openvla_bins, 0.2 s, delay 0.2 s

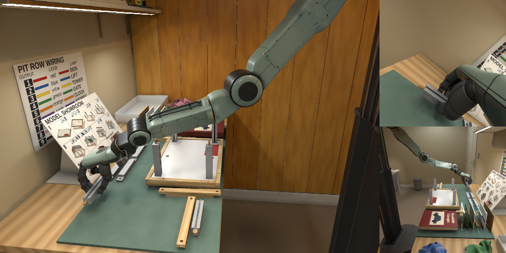R -317 205 916, -17 91 38, -97 -22 7, 18, tips 19 36 148, 30 74 150, 8 74 149, -13 50 69. Base. Camera 581, -3 -93 -36

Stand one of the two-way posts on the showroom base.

134 117 128 122 128 129 8 128 128 128 128 128 128 128 128 128 128 128 128 128 128 128
